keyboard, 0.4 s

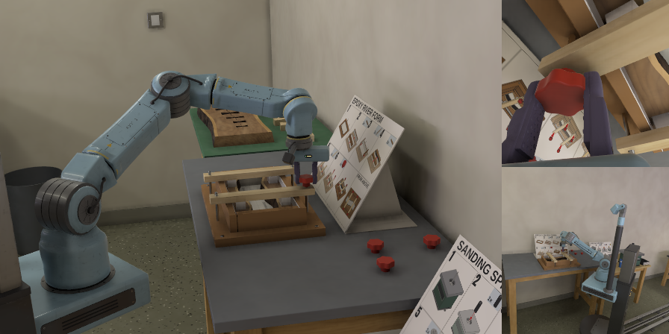R 103 578 1667, 0 100 0, -99 0 14, 32. Base. Camera 693, -1 31 95, 100 5 0

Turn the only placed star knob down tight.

> d3 w7 e29 x32
